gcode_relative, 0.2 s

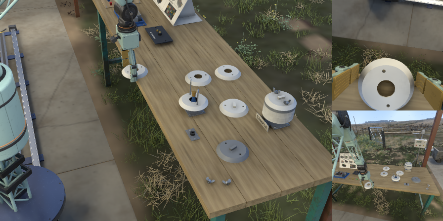R 627 -307 9, 0 0 -100, 62 78 0, 135. Base. Camera -789 -1374 1201, 66 40 -63, 52 -85 1

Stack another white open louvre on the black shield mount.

G91 G1 X0.0 Y0.0 Z0.0 A0.0 B0.0 C0.0 S95.0
